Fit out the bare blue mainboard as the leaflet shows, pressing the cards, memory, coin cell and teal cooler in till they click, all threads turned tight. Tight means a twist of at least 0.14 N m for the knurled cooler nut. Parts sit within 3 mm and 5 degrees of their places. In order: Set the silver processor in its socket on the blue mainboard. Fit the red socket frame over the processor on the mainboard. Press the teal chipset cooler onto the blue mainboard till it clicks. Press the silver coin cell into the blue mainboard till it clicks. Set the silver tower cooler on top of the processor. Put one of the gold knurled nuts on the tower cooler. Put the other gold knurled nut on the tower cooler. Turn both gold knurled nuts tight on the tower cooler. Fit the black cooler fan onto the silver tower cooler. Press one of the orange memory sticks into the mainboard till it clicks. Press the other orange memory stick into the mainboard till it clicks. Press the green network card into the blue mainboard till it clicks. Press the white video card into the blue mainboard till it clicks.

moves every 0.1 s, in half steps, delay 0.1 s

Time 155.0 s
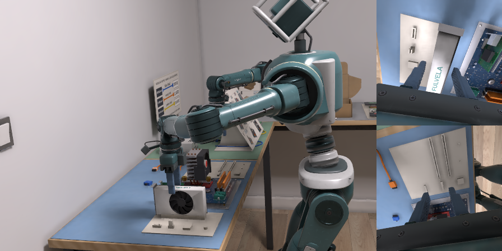C513 R524620720500600500596500473039e582564768 L479637609501600499527501596054e506568541

L500512500
hold
hold
L500500500500498500469
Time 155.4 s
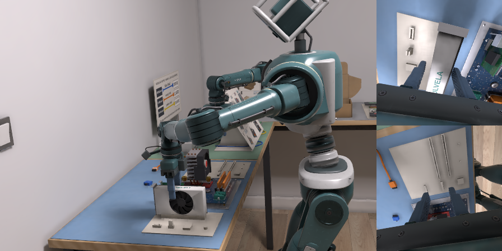C513 R524620720500600500596500473039e582564768 L479639609501600499527501596054e506568542

hold
hold
hold
hold
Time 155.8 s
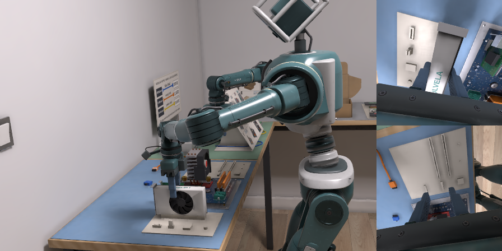C513 R524620720500600500596500473039e582564768 L479639609501600499526501596036e506568542

hold
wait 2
L500476500
L500448504
L502420518
